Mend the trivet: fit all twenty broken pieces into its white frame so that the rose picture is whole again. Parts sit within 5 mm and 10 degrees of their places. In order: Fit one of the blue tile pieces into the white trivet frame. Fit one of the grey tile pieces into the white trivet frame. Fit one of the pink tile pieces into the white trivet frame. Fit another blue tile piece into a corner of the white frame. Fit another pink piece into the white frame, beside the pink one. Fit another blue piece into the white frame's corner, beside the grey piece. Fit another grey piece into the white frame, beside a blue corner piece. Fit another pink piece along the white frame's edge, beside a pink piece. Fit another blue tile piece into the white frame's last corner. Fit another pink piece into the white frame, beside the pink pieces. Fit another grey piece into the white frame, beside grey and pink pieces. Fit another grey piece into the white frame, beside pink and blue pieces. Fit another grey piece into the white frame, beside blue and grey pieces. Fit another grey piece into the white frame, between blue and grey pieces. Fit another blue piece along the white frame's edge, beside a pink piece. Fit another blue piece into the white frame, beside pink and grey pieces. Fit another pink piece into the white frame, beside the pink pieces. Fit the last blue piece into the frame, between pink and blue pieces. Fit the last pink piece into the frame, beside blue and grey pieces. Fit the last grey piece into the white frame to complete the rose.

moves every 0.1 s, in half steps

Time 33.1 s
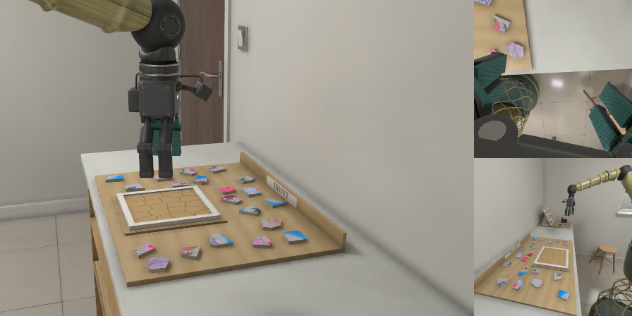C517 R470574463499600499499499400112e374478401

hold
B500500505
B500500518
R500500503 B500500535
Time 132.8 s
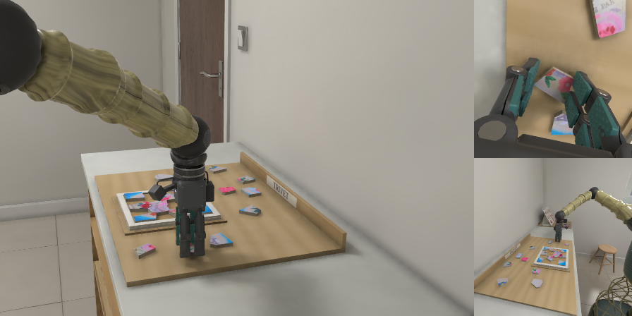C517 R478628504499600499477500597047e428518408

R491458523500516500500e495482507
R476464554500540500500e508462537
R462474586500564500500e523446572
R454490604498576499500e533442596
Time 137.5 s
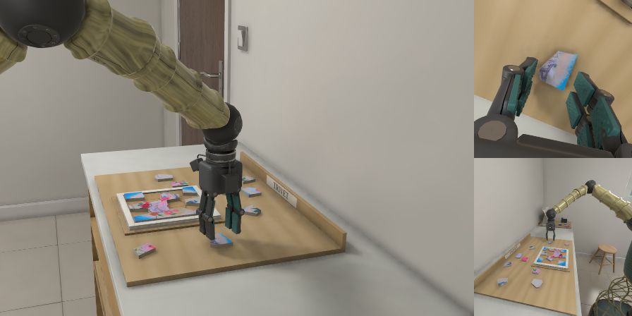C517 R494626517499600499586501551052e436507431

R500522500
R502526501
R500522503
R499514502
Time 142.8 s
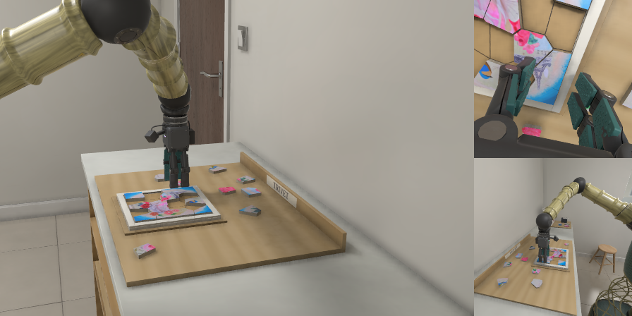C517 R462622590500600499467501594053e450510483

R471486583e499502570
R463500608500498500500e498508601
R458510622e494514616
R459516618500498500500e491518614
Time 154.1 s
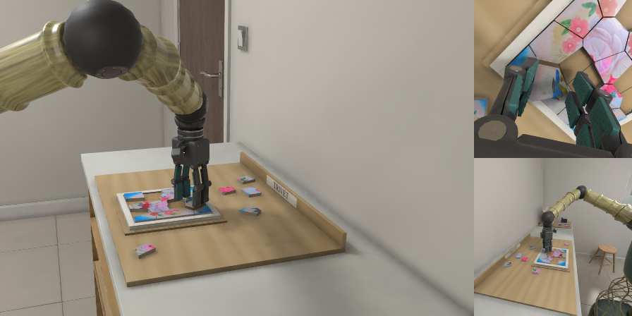C517 R474625561499600499421500561049e451520453

R498502496
hold
hold
R500502500499500502500
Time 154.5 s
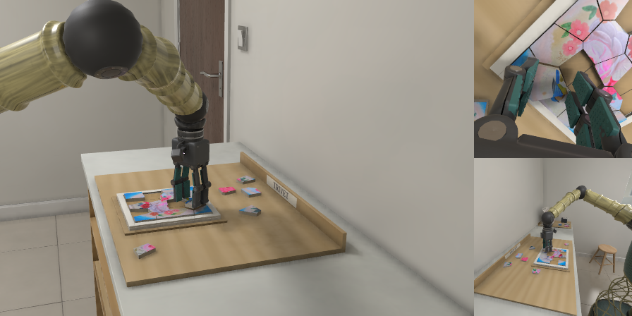C517 R474625561499600499421500562049e451520453

R500504500498502503500
R502508501
R502508501499500502500
R500506500
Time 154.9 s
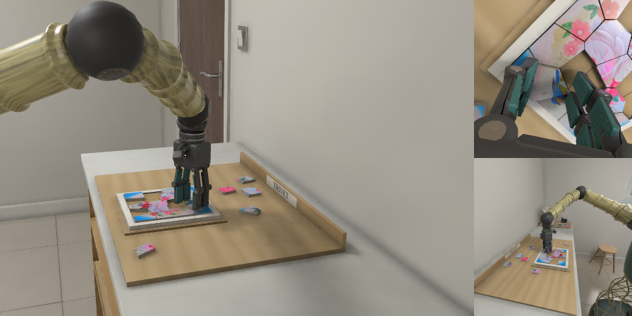C517 R474627561497600498422499562049e452521454

R500504500
hold
hold
hold
R499500502500500500513
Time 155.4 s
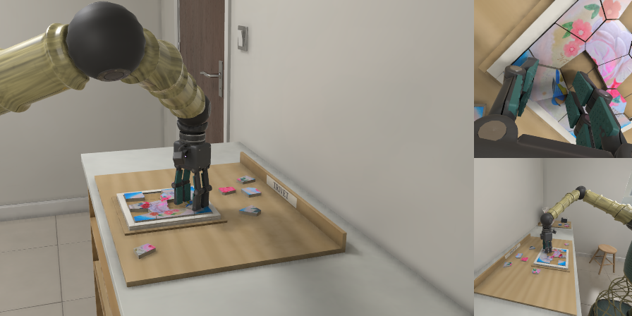C517 R475627561497600498422499562049e452521454

hold
hold
R500498500
hold
hold
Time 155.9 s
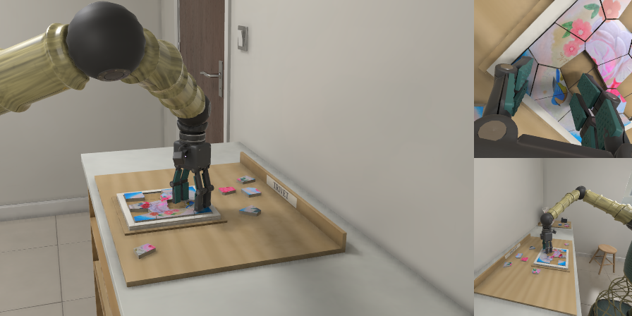C517 R474627561497600498422499562062e452521454

hold
R500494500
R500486500
R504476505500502500500
R512472514500504500497
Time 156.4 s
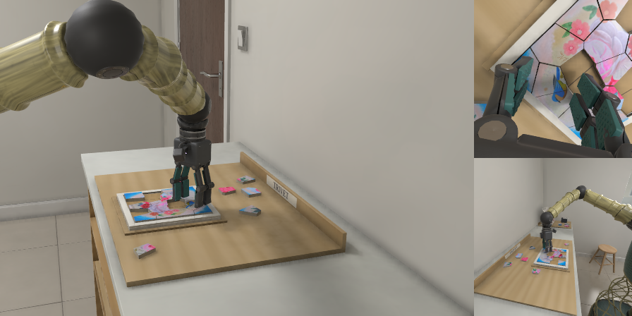C517 R475624561497600498422499562062e451520454

R535476534500512500500e506496533
R559482556500518497500e514504556
R578494574500524497500e521512581
R589502585501528498500e523518597
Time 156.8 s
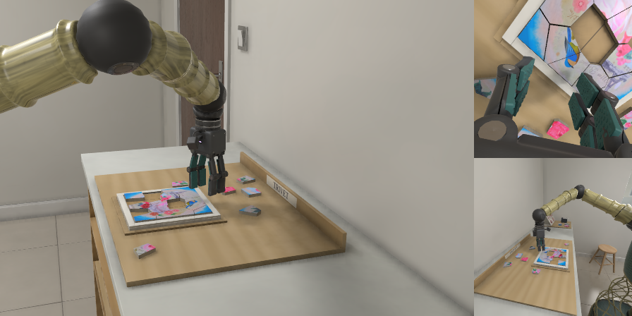C517 R486621572498600498430500571059e454520465

R594510588501530498500e521526605
R594514588501530496500e519534609
R587516581501528496500e515536601
R575516570501524496500e510536587
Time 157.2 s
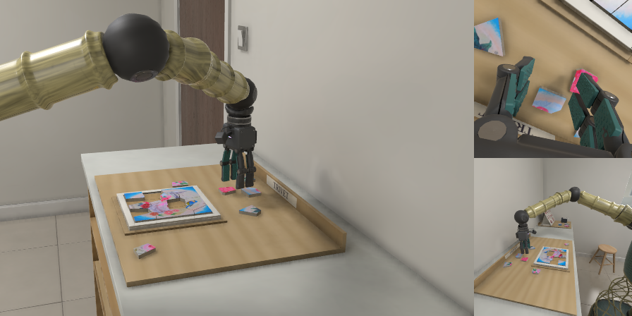C517 R506623591498600498447501585059e457527488

R550512547502516497500
R526508526502510497500
R511502508
hold
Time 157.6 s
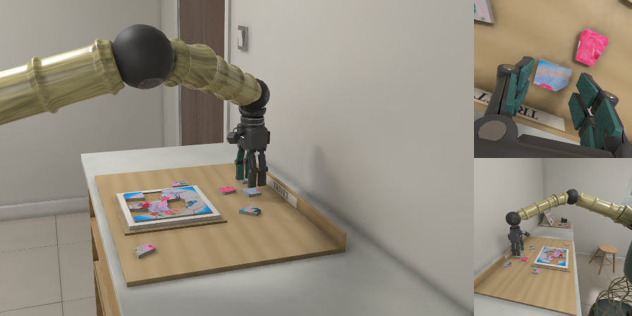C517 R513625598499600499455500589059e458531497

hold
hold
R499508502
R499516502
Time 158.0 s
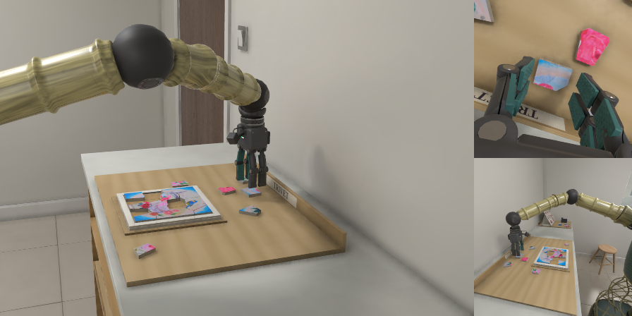C517 R513626598500600499455500589059e458531497

R500524500
R500526500
R500522500
R500514500
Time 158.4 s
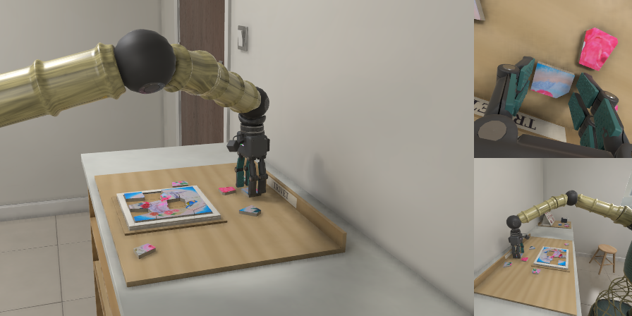C517 R513631598500600499454500589059e459534498

hold
R497502500
R499500502500500500488
hold
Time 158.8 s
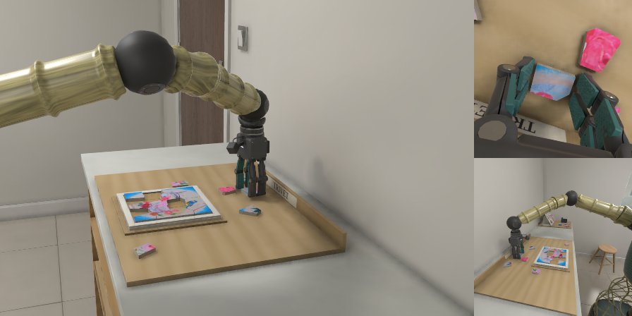C517 R513632598500600499454501589056e459534498

hold
hold
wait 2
R498488499
R498476499
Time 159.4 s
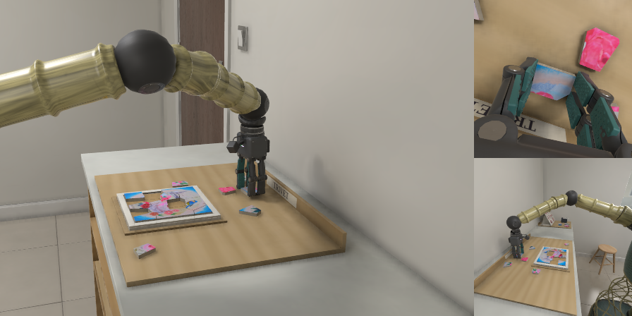C517 R513631598500600499454500589051e459533498

R491462499500506500500
R481454496500514500500e494472488
R452458491500534500500e487456476
R421470484499556502500e480440469
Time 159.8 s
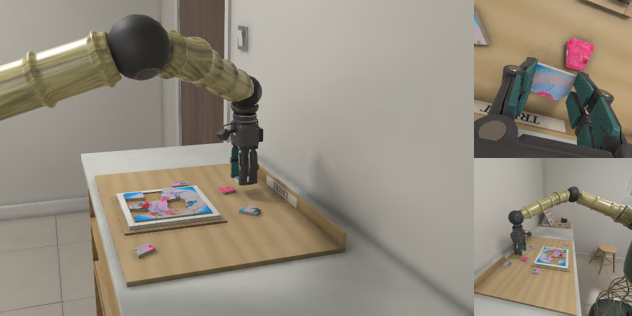C517 R506622596500600499472501596051e457527494

R400482479499570502500e476432468
R391492477500578500500e472430473
R387502477500582500500e468430480
R385504476499584502500e464428489
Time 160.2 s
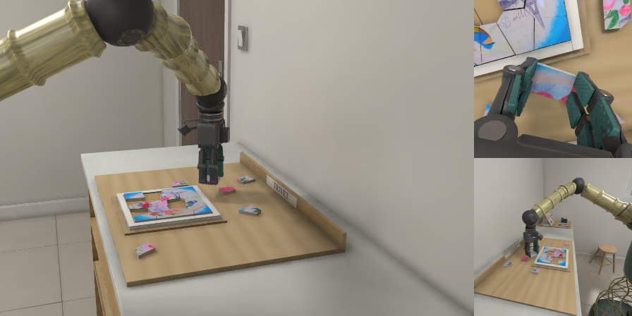C517 R486621591501600499521500598051e451511488

R382506476500586503500e460426498
R382510476500586503500e455424508
R385512476499582502500e453426518
R391512477499578502500e449430528
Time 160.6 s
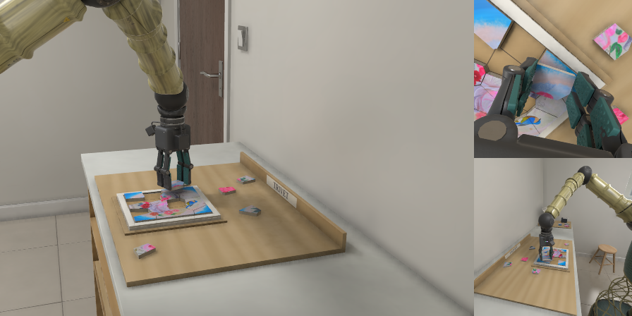C517 R458623585501600499579500561051e441495489

R408512482499566502500e453442528
R440510487499544502500e469464523
R470506494499522502500
hold
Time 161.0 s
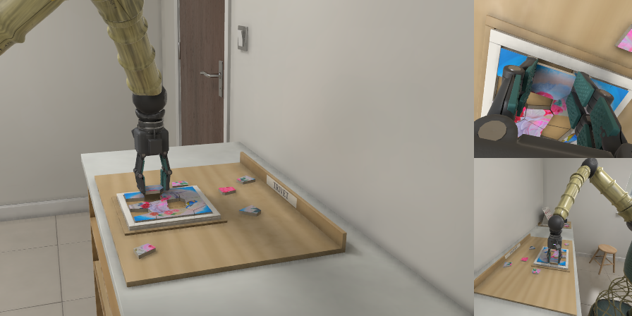C517 R447625582500600499593500537051e434486494

hold
hold
hold
R499502502
R499506502
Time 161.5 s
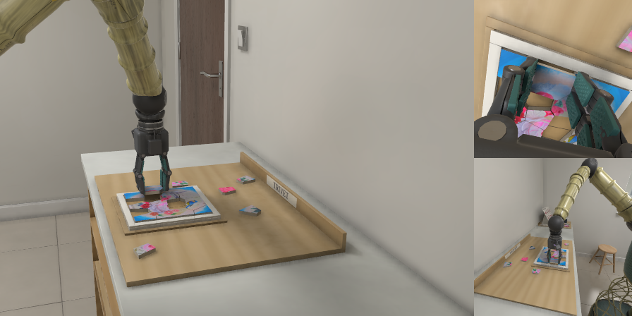C517 R447625582500600499593501537051e434486494

R500508500
R500510500
R500508500
R499506502
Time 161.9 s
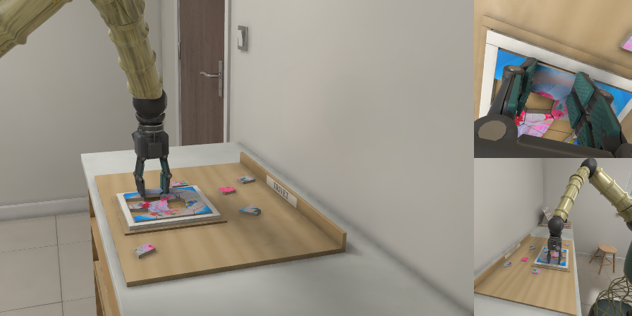C517 R447627582500600499593501537051e434487496

hold
hold
hold
R500500500501500498513
hold
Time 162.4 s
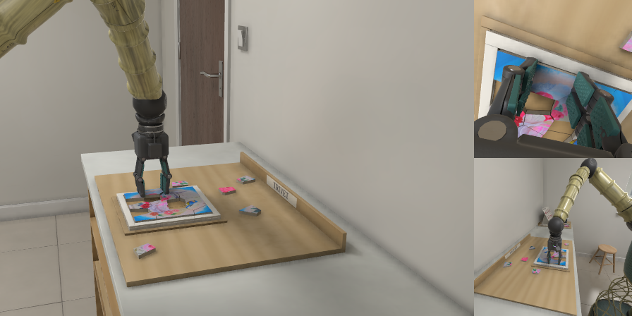C517 R447627583500600499593500537056e434487496

R500498500500500500500
hold
R500500500
hold
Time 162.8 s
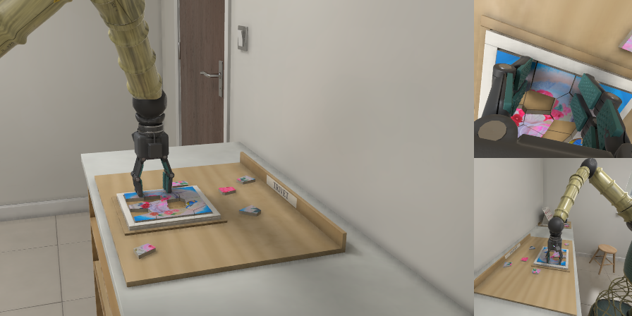C517 R447627582500600499593500537064e434487496

hold
R500492500
R499484502
R501476506500502500500
R507472515500504500488
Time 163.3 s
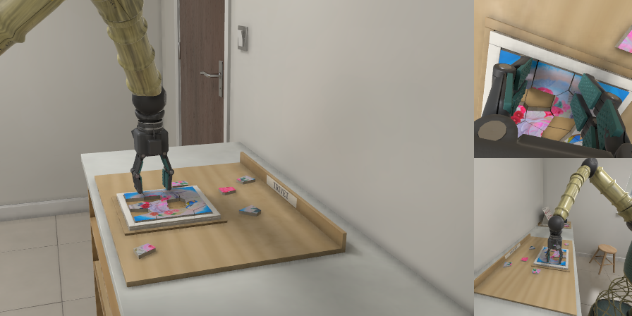C517 R447624583500600499593500537064e433486495

R519476535500508500500
R531486556500514500500e509516536
R544502577500518500500
R550512586500520500500
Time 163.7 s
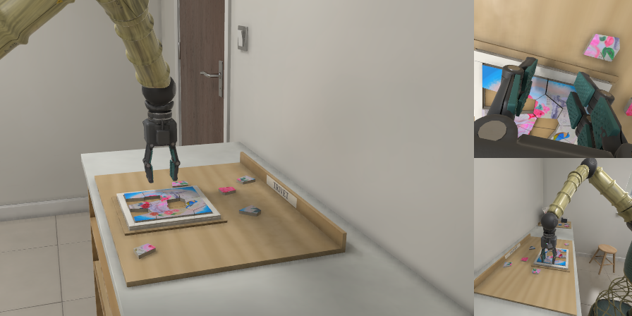C517 R454621594500600499596500528052e435488502

R548514585500520500500
R540514575500518500500
R526512550501512498500
R514508525501506498500
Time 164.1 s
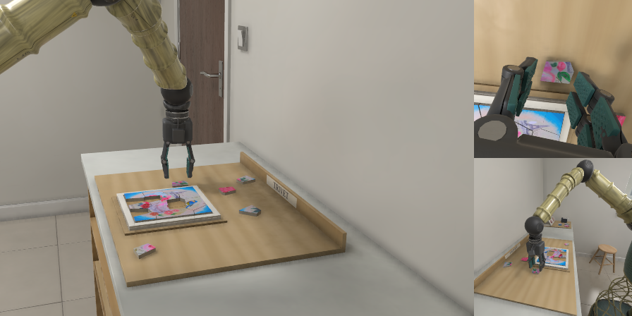C517 R462625610499600498599501516052e436495516

R506502509
hold
R500500500
hold
R500502500
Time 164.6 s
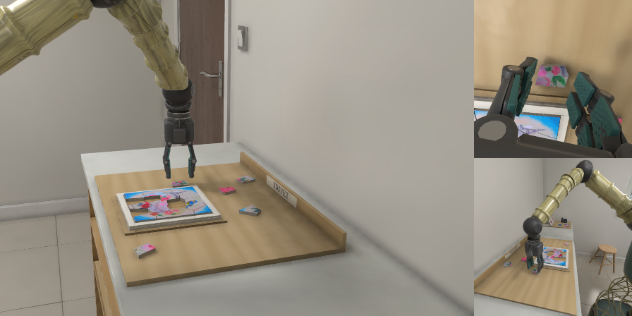C517 R462625611500600499599500515052e436496517

R501508498
R501514498
R500522500
R499526502e510516502
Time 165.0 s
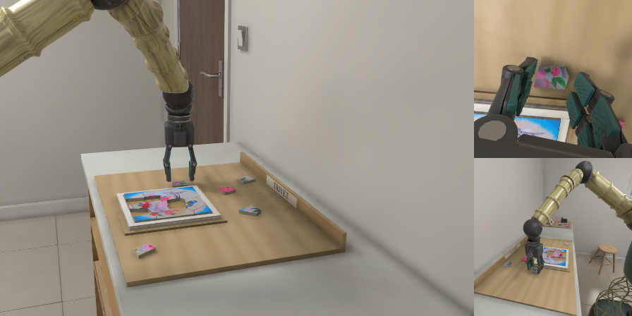C517 R463628611500600499599500515052e437497518

R499522502e509514501
R500516500
hold
hold
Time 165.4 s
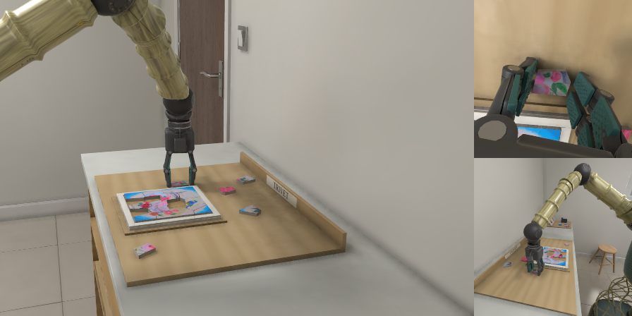C517 R463631611500600499599500515052e438500519

R498500499500500500488
hold
R500500500
hold
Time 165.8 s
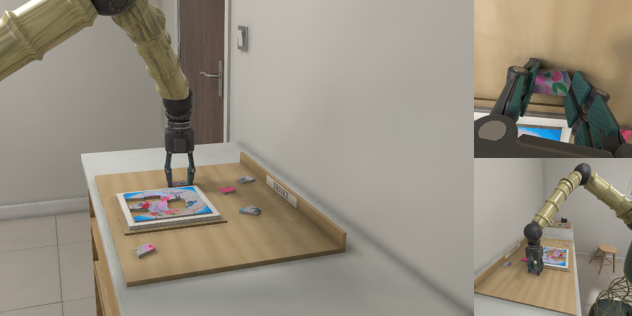C517 R463632611500600499599500515045e438500519

hold
hold
R500488500
R498476499
R499464492
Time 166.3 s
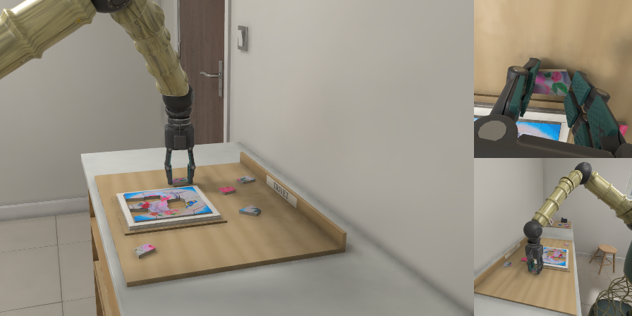C517 R463628610500600499599500515045e438498518

R499458480
R502464448502498501500
R502476413502496501500e499470418
R502494382500496500500e501474401
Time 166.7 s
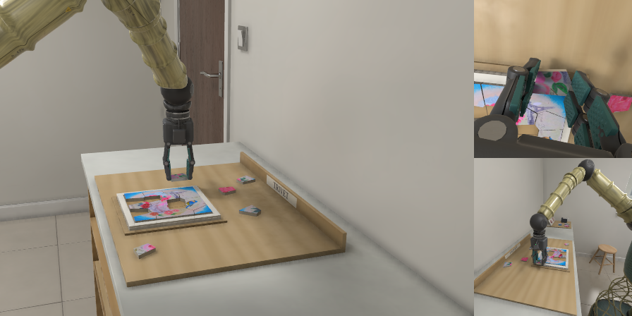C517 R463622597500600500599500517045e436492507

R502504369500496500500e499478394
R501512374499494502500e498486398
R501512391e497492414
R503510426497496500500e497496444
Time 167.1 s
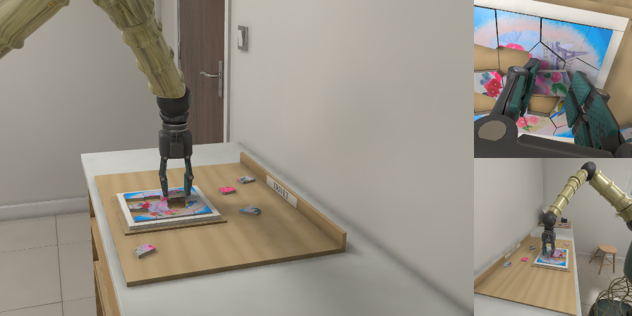C517 R464624571500600500598500520045e436488485

R502508460e500498473
hold
R501500498
hold
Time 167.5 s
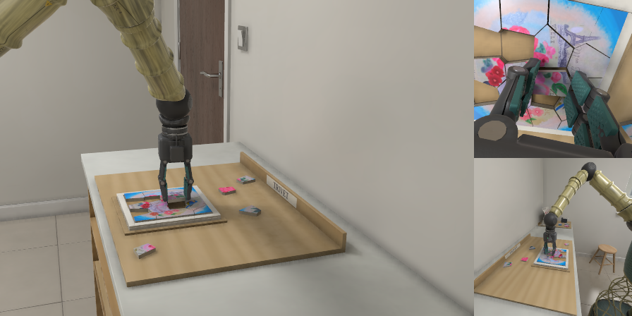C517 R464625568500600499598501521045e436488482

R500500500
hold
R499502502
R499504502503500500500
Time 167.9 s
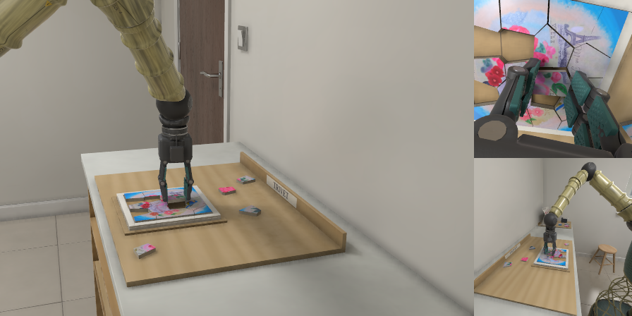C517 R464625568500600499598501521045e436488482

R499508502
R500510500
R500508500
R499504502
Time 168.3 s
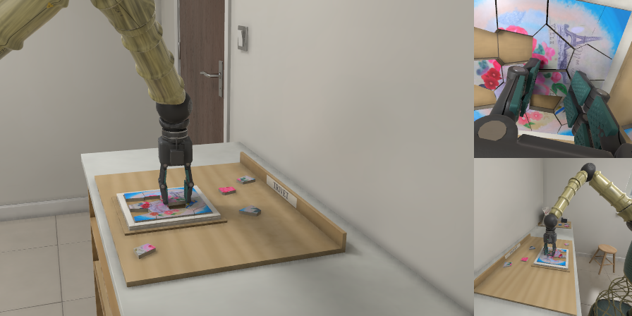C517 R464627568500600500598500521045e437489482

hold
R500500500
R500500500
hold
R499500502500500500513
hold
